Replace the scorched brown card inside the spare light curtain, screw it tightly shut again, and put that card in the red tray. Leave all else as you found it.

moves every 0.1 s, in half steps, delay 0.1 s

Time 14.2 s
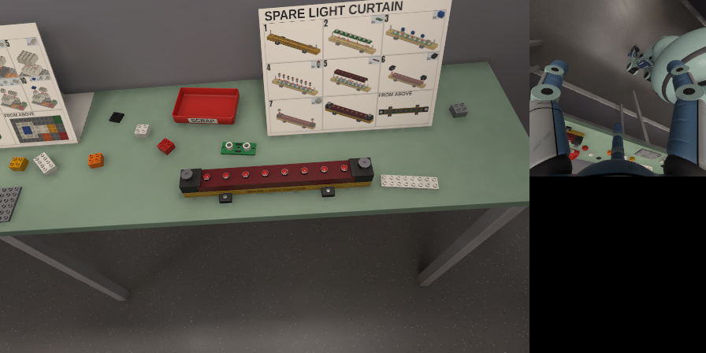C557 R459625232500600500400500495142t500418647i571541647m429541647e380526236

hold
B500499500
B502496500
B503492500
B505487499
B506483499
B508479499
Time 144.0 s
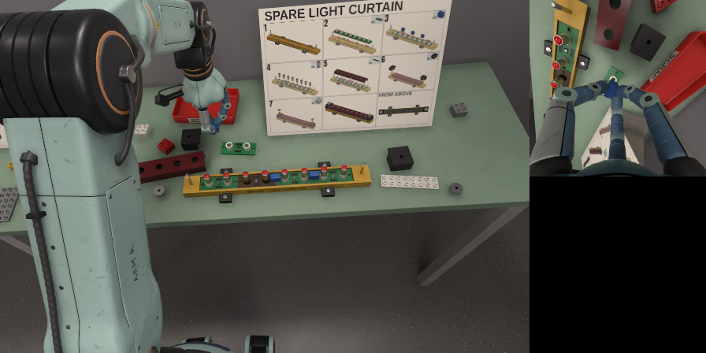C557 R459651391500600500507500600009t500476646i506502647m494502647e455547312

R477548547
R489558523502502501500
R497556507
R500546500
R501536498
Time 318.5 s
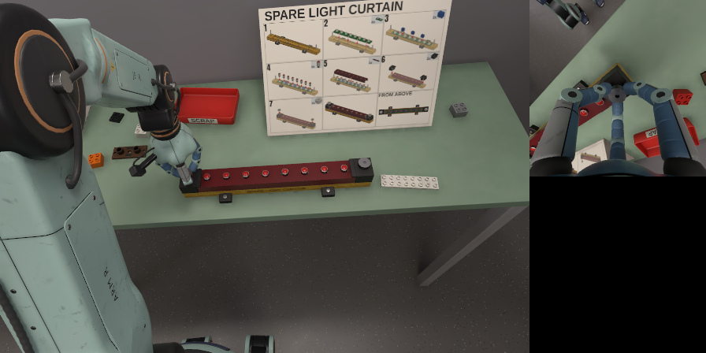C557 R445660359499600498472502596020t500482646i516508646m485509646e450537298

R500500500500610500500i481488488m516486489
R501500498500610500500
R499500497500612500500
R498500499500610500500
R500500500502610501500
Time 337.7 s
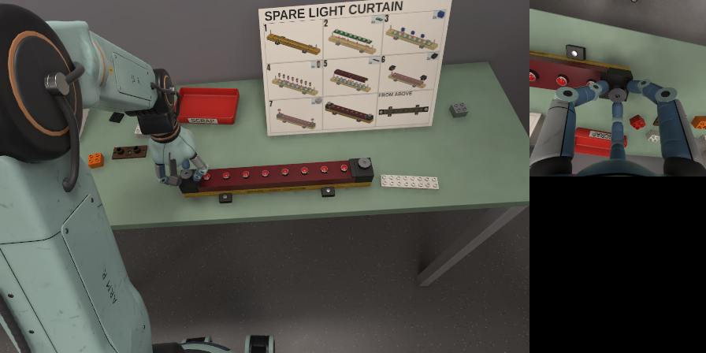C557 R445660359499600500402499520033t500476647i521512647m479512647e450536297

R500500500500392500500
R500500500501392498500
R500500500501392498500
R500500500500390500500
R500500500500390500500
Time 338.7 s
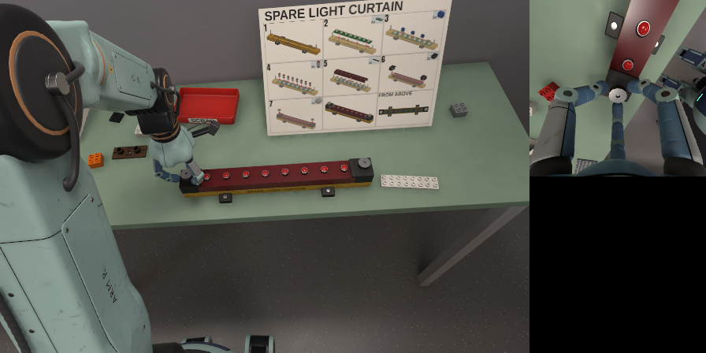C557 R445660359500600500486500401033t500476647i521512647m479512647e450536297

Rt500505500i495497500m504498500
R500500500500502500500
R500500500500504500500t500505500i495497500m504498500
R500500500500506500500t500505500i495497500m504498500
R500500500500506500500t500501499i498499499m501499499
R500500500500510500500t500507497i490494495m509495496
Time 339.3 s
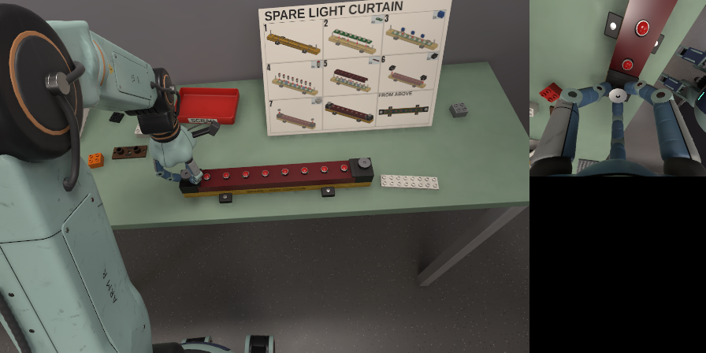C557 R445660359500600500484500401023t500481647i517510648m482510647e450536297

R500500500500518500500t500513493i482490489m517490490
R500500500500536500500t500518491i478487486m521488487
R501500498500558500500i478488486
R501498498500582500500t500516492
R501498498500600500500m519489489
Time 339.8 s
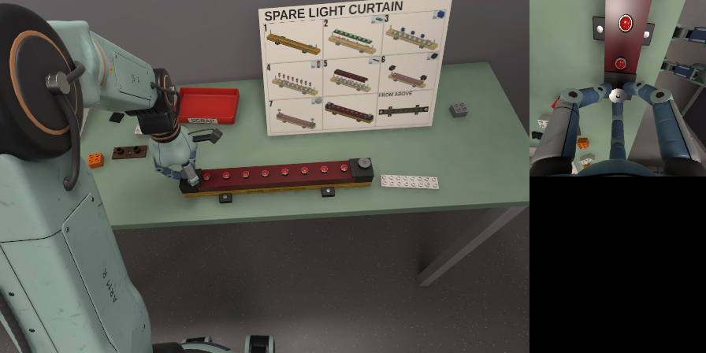C557 R445661359500600500456500410020t500482646i516509646m484509646e450536297

R500498500500606500500
R500498500500608500500
R498498499500610500500
R498498499500608500500
R500498500500610500500
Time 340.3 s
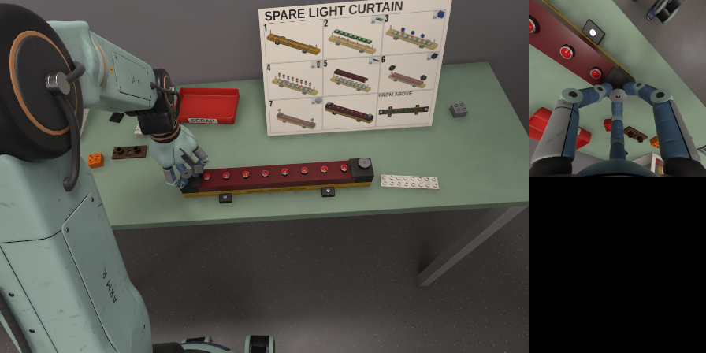C557 R445661359500600500401500488020t500482646i515509646m484508646e450536297

R500498500500608500500
R498498499500608500500
R498498499500608500500
R500498500500610500500
R500498500500608500500
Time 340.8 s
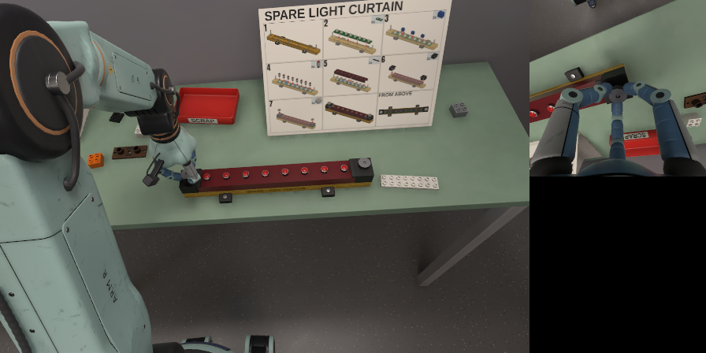C557 R445661359500600500440500580020t500482646i515509646m484508646e450536297

R500498500500608500500m520491489
R500498500502610501500
R499498502502608501500
R499498502500610500500
R499498502500610500500
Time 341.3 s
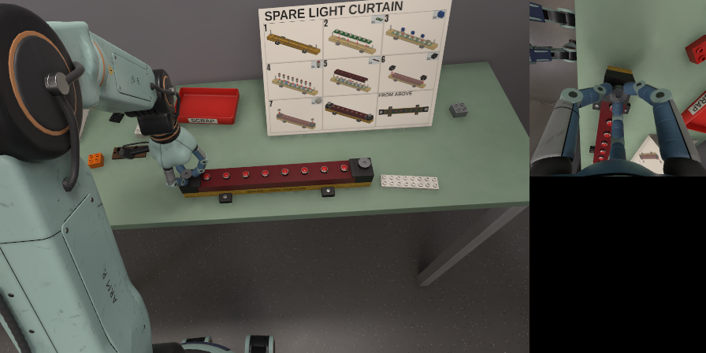C557 R445661359500600500538500593020t500482646i515509646m484509646e450536297

R499498502500608500500
R500498500500610500500
R500498500500608500500
R500498500500610500500
R502498501500608500500
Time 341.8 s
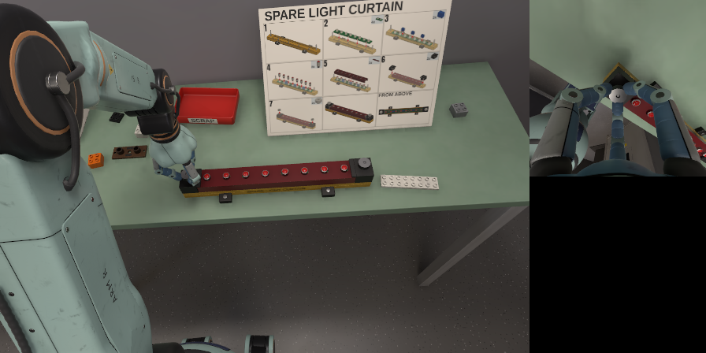C557 R445661359500600500599500513020t500482646i515509646m484509646e450536298

R502498501500608500500
R500498500501608498500
R500498500501610498500
R500498500500602500500
R500498500500564500500
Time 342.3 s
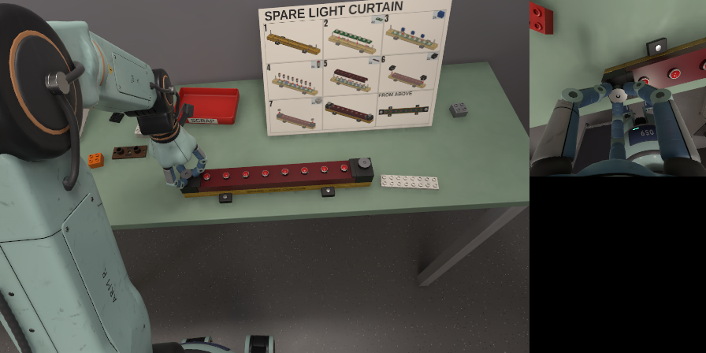C557 R445661359500600500562500421020t500482646i516509646m484509646e450536298

hold
hold
R501498498500500500500
Rt500512494i483491491m515492492
R500498500500498500500t500504498i494497497m505497498
R500498500500494500500t500499500i501501500m499501500
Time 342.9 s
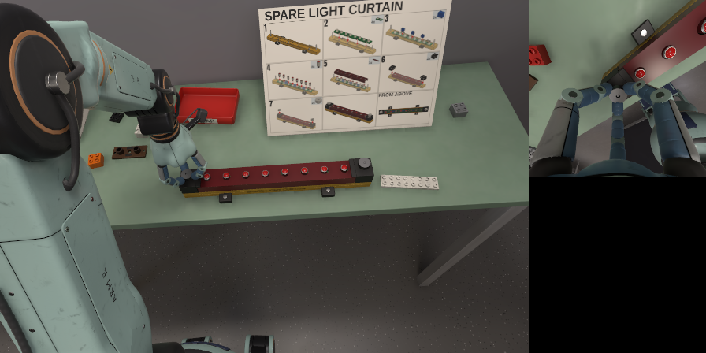C557 R445661359500600500538500407020t500482646i516509647m484509646e450536298

R500498500500490500500t500497500i502501500m497502500
R500500500500484500500t500496500i503502500m497502500
R500500500500464500500
R500500500500442500500i503501500
R500500500500418500500t500499500i502501500
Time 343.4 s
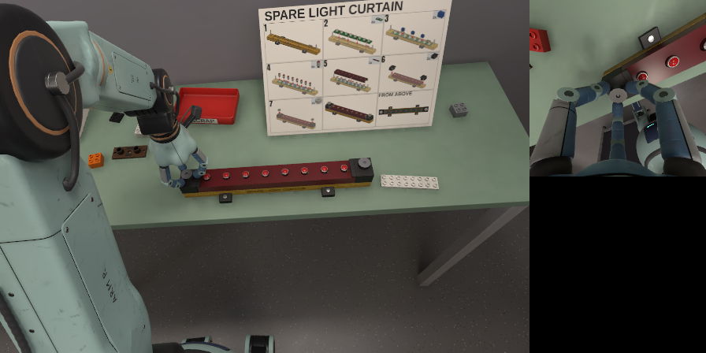C557 R445661359500600500558500418029t500478646i519511647m480511646e450536297

R500500500500400500500t500499500m499501500
R500500500500394500500t500499500
R500500500500390500500t500499500
R500500500500392500500
R500500500500392500500
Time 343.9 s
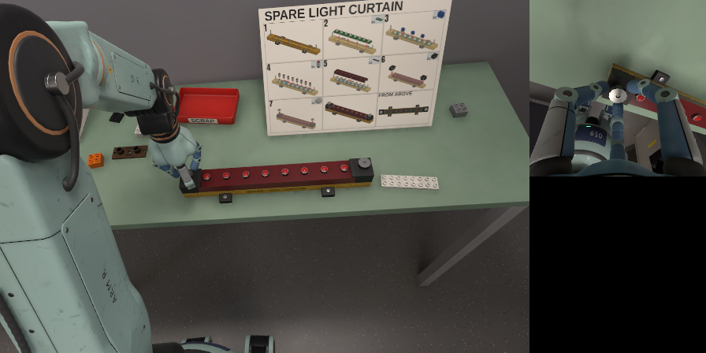C557 R445661359500600501600500502032t500476646i521512647m479512646e450536297

R500500500500392500500
R500500500500392500500
R500500500498390499500
R500500500498390499500
R500500500500390500500
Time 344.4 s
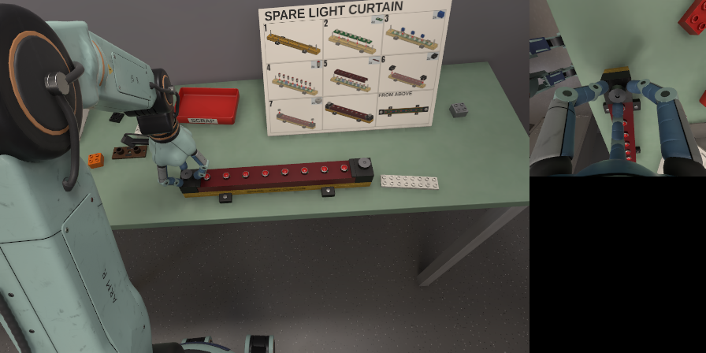C557 R445661359500600500550500587032t500476646i521512647m479512646e450536297

R501500498500390500500
R501500498500392500500
R500500500500392500500
R500500500500392500500
R500500500500390500500
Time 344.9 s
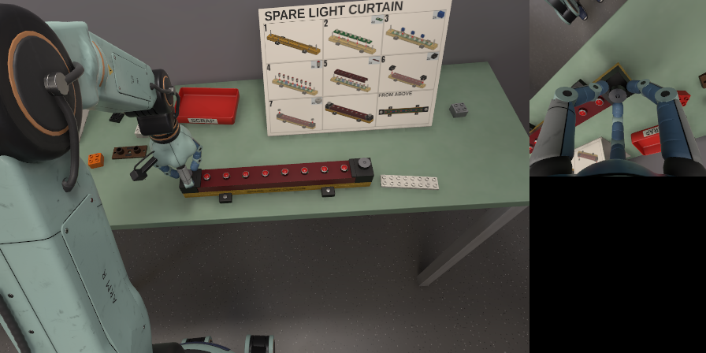C557 R445661359500600501449499586032t500476646i521512647m479512646e450536297

R500500500500392500500
R500500500500390500500
R500500500500392500500
R500500500500390500500
R500500500500392500500
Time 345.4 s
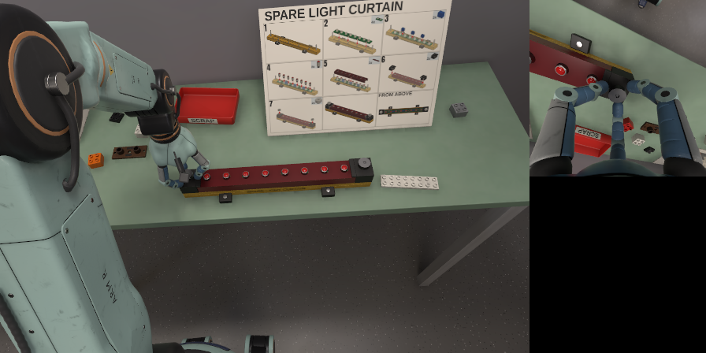C557 R445661359499600500400499499032t500476646i521512647m479512646e450536297

R500500500500392500500
R500500500501390498500
R500500500501392498500
R500500500500392500500
R502500501500398500500
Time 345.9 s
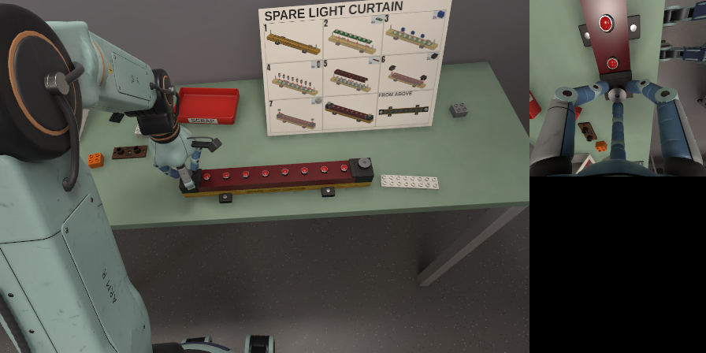C557 R445661359500600500450500413032t500476646i521512647m479512646e450536297

R502500501500438500500
R500500500500478500500
hold
hold
R500500500500504500500t500504500i495497499m504498500
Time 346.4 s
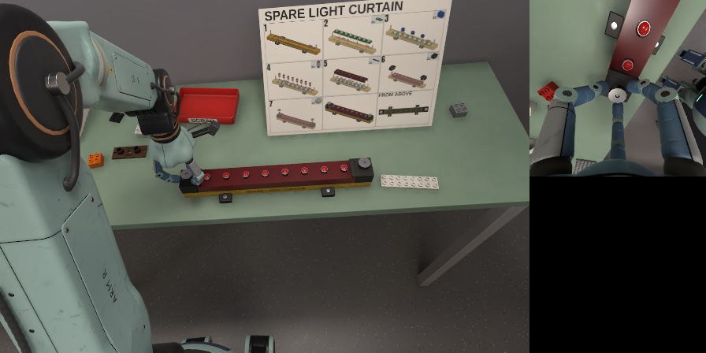C557 R445661359500600500487500401032t500476646i521512647m479512646e450536297

R500500500500506500500
R500500500500506500500t500504500i495498500m504498500
R500500500500506500500t500504500i496498500m504497500
R500500500500510500500t500504500i501501500m499500500
R500500500500516500500t500505497i493496496m507495496
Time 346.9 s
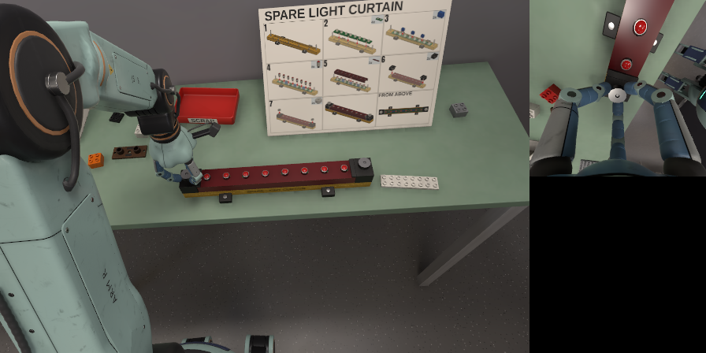C557 R445661359500600500481500402023t500481647i517510647m483510647e450536297

R500500500500536500500t500511494i484491491m515491491
R500500500500560500500t500516491i478488487m521487487
R500498500500586500500
R500498500500604500500i480489488
R500498500500610500500m519488489
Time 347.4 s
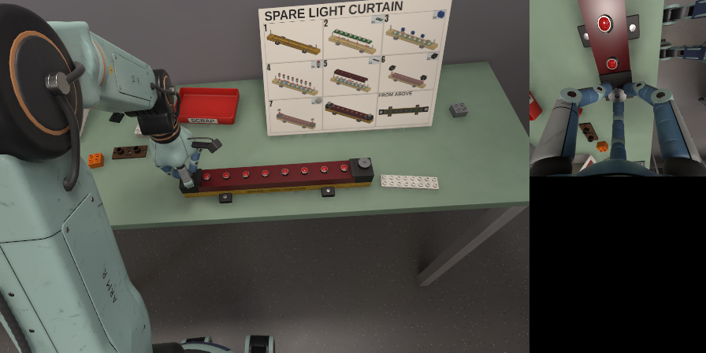C557 R445661359500600500432500427020t500482646i515509646m485510645e450536297

R500498500500614500500
R500498500500614500500
R500498500500614500500
R500498500500614500500
R500498500500616500500
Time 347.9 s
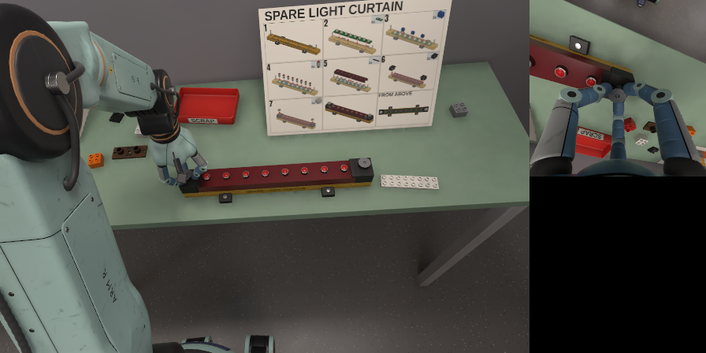C557 R445661359500600500403500526020t500482646i515509646m485510646e450536297

R500498500500612500500i481488488m518487488
R500498500500614500500
R500498500500614500500
R500498500500616500500
R501498498500614500500
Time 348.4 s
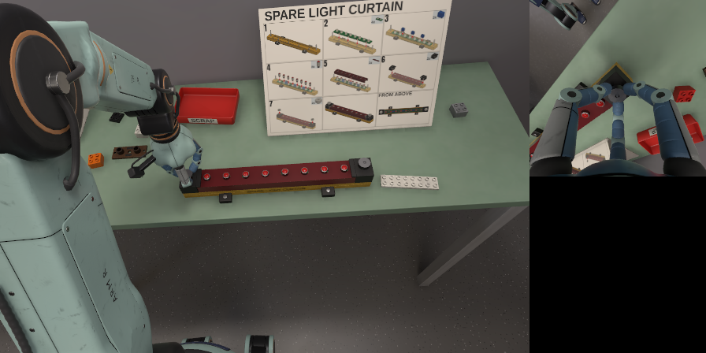C557 R445661359500600500478500597020t500482646i515509646m485510646e450536298

R501498498500614500500
R500498500500614500500
R500498500500614500500
R500498500500616500500
R498498499500614500500
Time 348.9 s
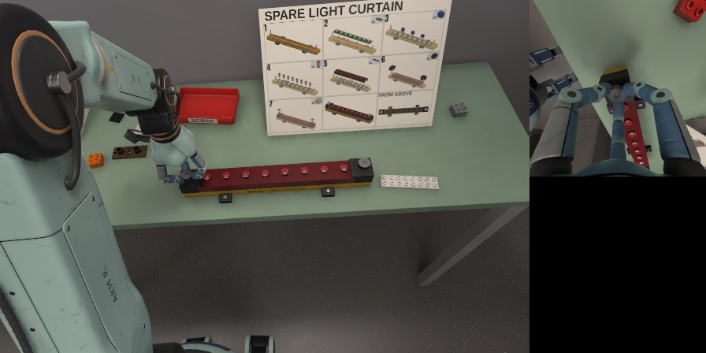C557 R445661359500600500576500565020t500482646i515508646m485510645e450537298

R498498499500614500500m517485488
R500498500502606501500
R499498502503568499500i478492488m515483489
R499498504500522500500
R500498504500504500500i475495488m513484490
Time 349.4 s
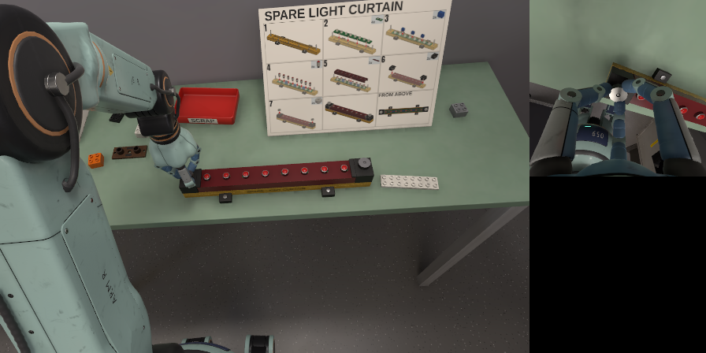C557 R445661359500600500599500488020t500482646i519505646m487511645e450536297

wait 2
Rt500512495i480497491m510487493
Rt500504499i493499498m504495498
Rt500499500i501500500m499500500
Rt500497499i503502500m498501499
Rt500496499i505503500m497501499
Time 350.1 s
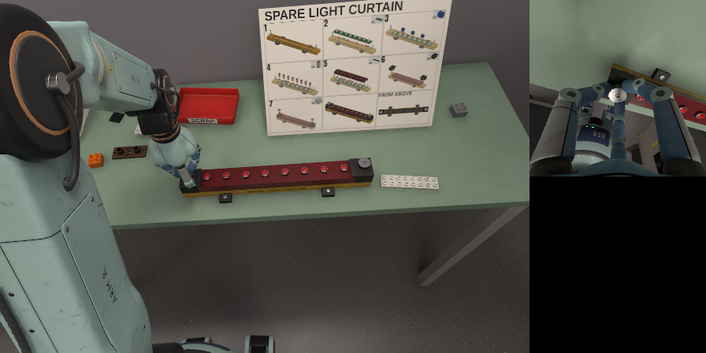C557 R445661359500600500599500487024t500480646i519505646m485512646e450536298

hold
hold
Ri501502500m498501500
Rt500499501i500503500m497500501
Rt500498501i500504500m496500501
hold
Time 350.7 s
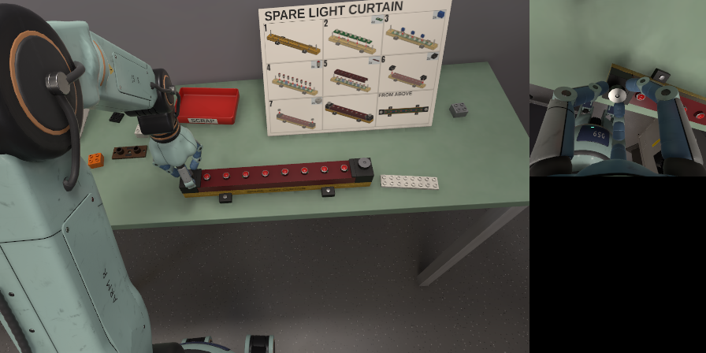C557 R445661359500600500599500487032t500476646i523509646m481513645e450536298

Rm498500501
hold
R500498500
R500486500i500501500
R497470501
R492452503500494500500
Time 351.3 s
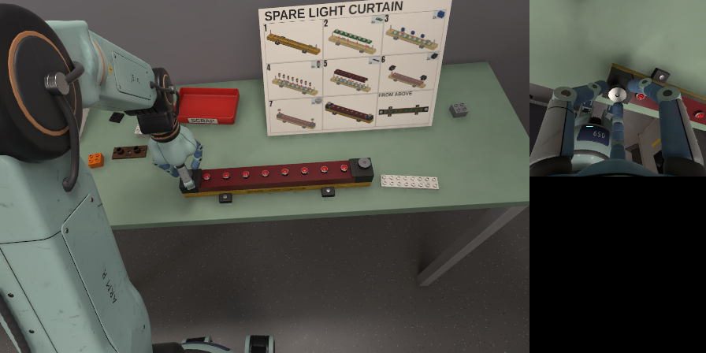C557 R445660359500600500599500487035t500475646i523512646m478513647e450536297

R486446509500482500500
R472462521500464500500
R458484531498448499500
R449496538498438499500
R445500541499434502500
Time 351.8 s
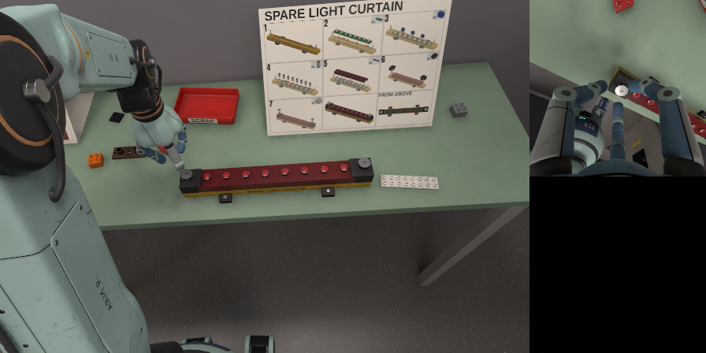C557 R439649364500600500599500513035t500475646i523513646m478513647e449535294

R446500539499432502500
R446500539502432501500
R445500541502432501500
R443500540500430500500
R445502541500430500500
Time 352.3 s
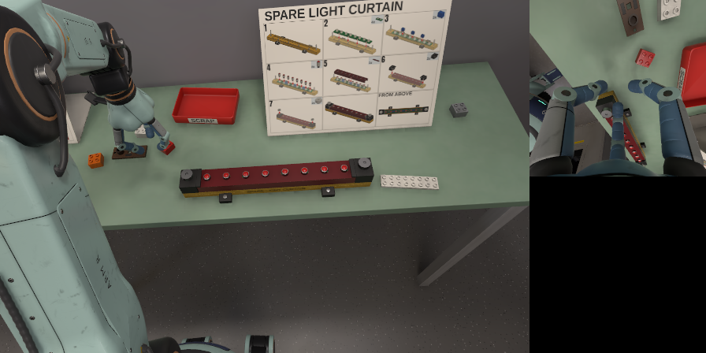C557 R424649375500600500571500570035t500475646i523513646m478513647e443540303

R446502539501432503500
R446500539501434503500
R449504538500436500500
R458522531500448500500
R470542521502462501500
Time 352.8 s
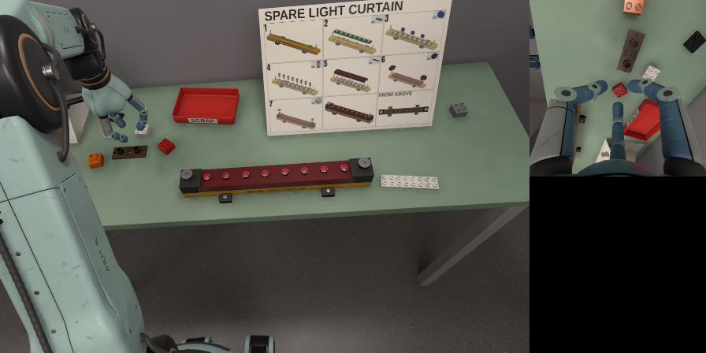C557 R409649385500600500514500599035t500475646i523513646m478513647e436548312

R485552511502480501500
R495554502
R500544500
R500532500
R501518498
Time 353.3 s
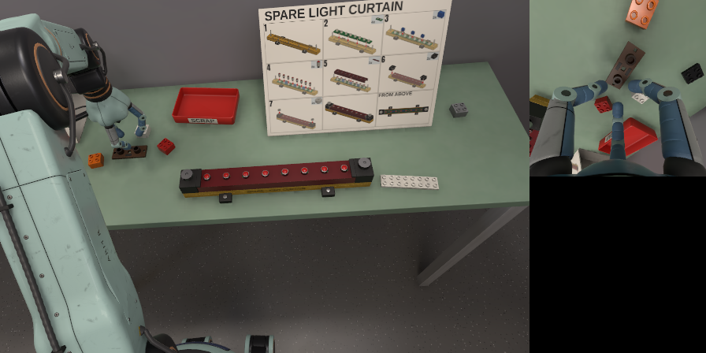C557 R404662388500600500496500600035t500475646i523513646m478513647e432555318

R501506498
R500500500
hold
hold
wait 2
R500508500t500504500i496498500m504497500
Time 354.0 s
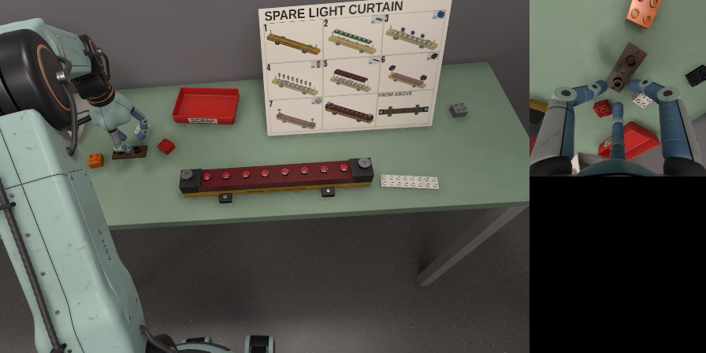C557 R404665388500600501496499600035t500475646i523513646m478513647e432556319

R500518500
R500528500m503498500
R500532500t500502499i498499499m503498498
R500528500t500499500i501500500m501500500
R500520500t500500501i499500500m499500500
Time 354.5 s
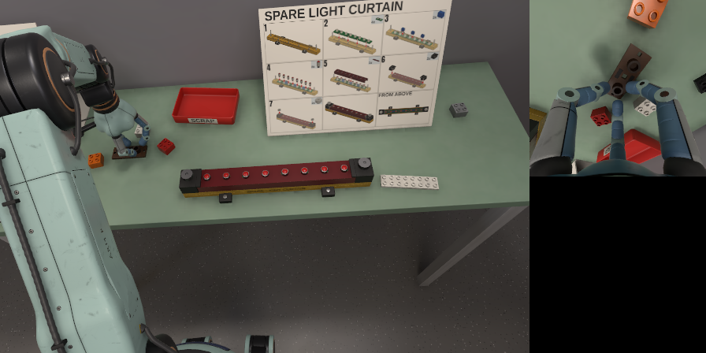C557 R404671388500600500496500600026t500479646i519511646m482510646e432558321

R500510500t500500501i500500501m499501501
R501504498
hold
hold
Rt500506500i496497500m504497500
hold
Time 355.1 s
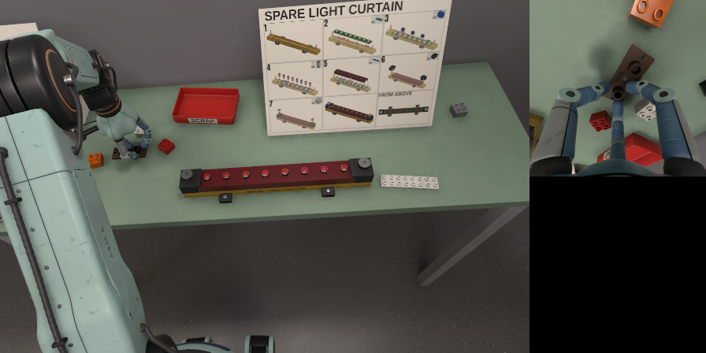C557 R404673388500600501496499600027t500479647i519511647m482511647e431559322

Rt500506500i495497500m505497500
Rt500506500i495498500m505497500
Rt500503500i495498500m505497500
Rt500502499i498499499m502499499
Rt500505497i495497496m506496496
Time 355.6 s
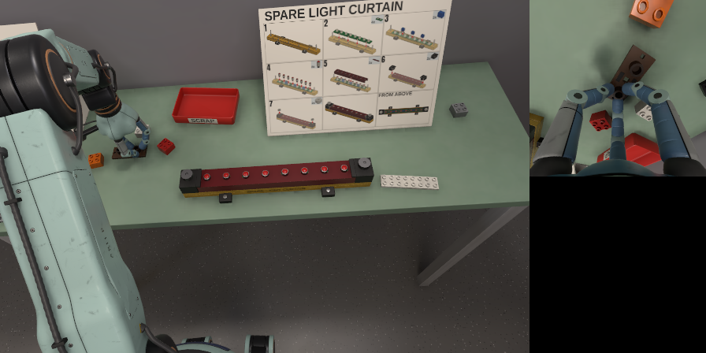C557 R404673388500600501496499600014t500486648i514508648m487508648e431559322

Rt500508496i491495494m509495494
R500498500i491495495
R500488500
R499474502t500506497m508495496
R499462502
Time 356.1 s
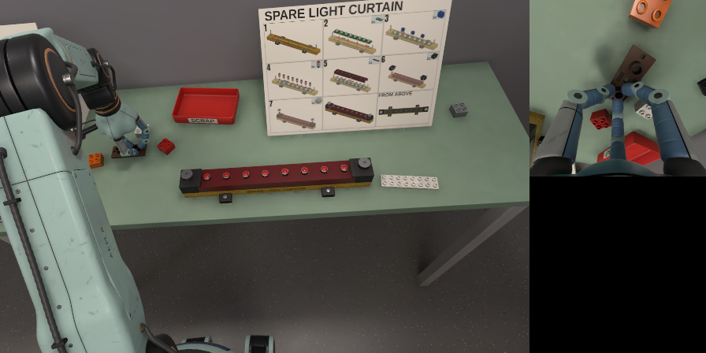C557 R404671388500600500496500600012t500487647i513507646m487507646e431559321

R501454503
R510448506
R522448515
R541468531499504502500
R562490546500506500500
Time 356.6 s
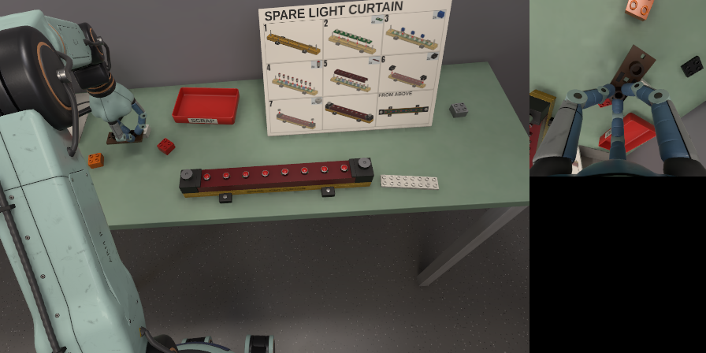C557 R408658391500600501497499600013t500487646i513507646m487507646e434554318

R572504552498506499500
R575508555500506500500
R581508557500506500500
R581508557501508498500
R577508556503508499500
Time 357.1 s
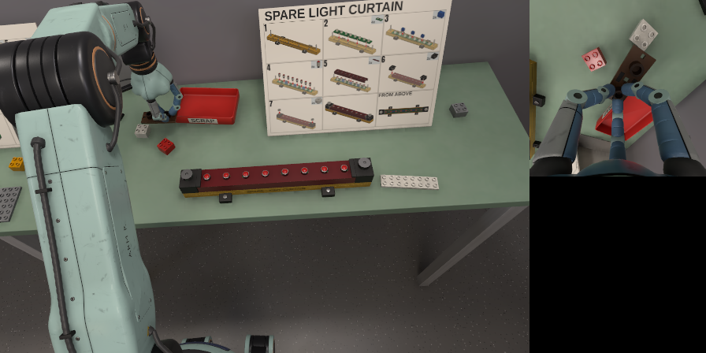C557 R429659406499600500503500600013t500487646i513507646m487507646e442561326

R577508556503506499500
R575506555500506500500
R566506550500506500500
R548506536
R531504521503502499500
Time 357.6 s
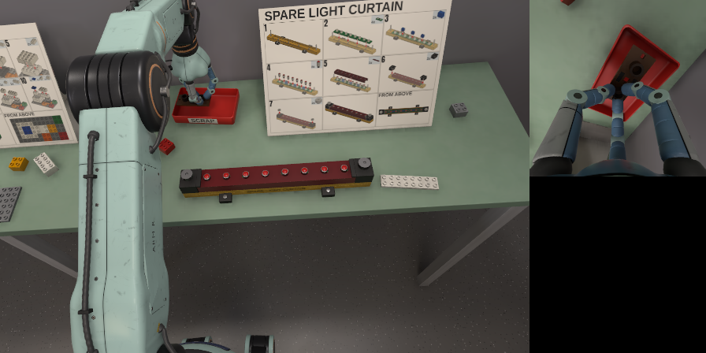C557 R448661420500600500509500600013t500487646i513507646m487507646e451575335

R513500510
R505500504
hold
hold
hold
hold
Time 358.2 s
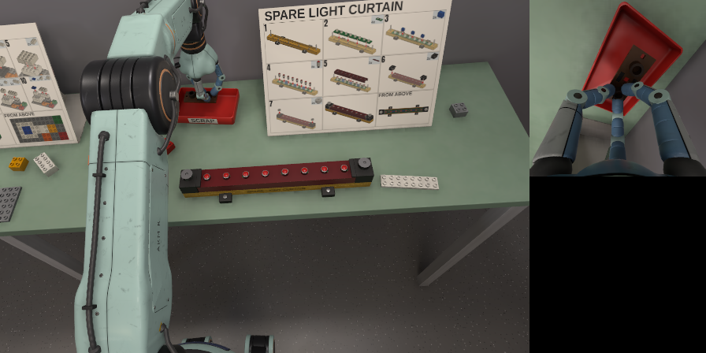C557 R451662422500600501509499600013t500487646i513507646m487507646e452579337

hold
R501510498497502501500
R501524496
R503534499m509496496
R501538498
R500536500
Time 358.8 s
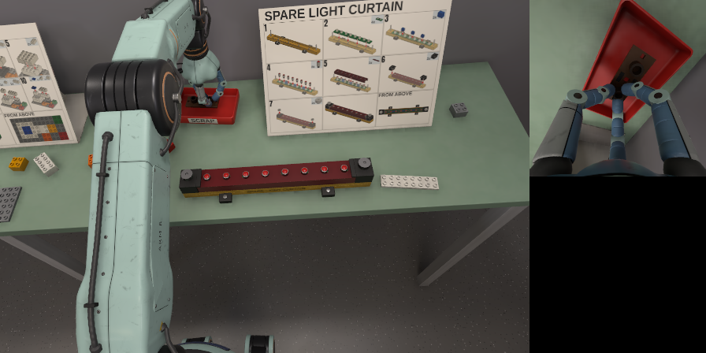C557 R451667422499600500510500599013t500487646i513507646m487508646e453580338

R500528500
R500514500
hold
R500500500
hold
Rt500505498i493497497m506497497
Rt500502499i498499499m502499499
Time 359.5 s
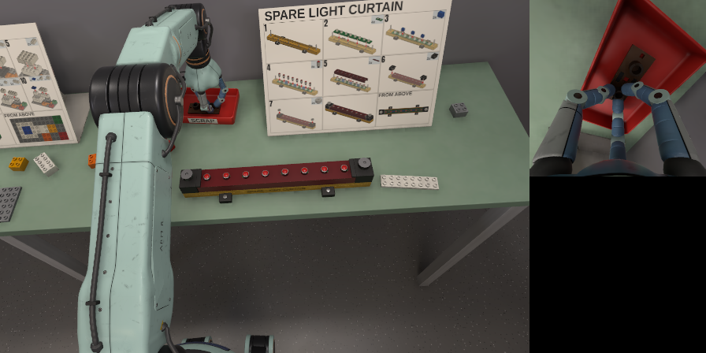C557 R451672422500600500510500599014t500487647i514508646m487508646e453583339

Rt500499500i501500500m499501500
Rt500497500i503501500m497502500
Rt500495500i504502500m496502500
Rt500492500i505503500m495503500
Rt500495500i502502500m496502500
Ri501501500
hold
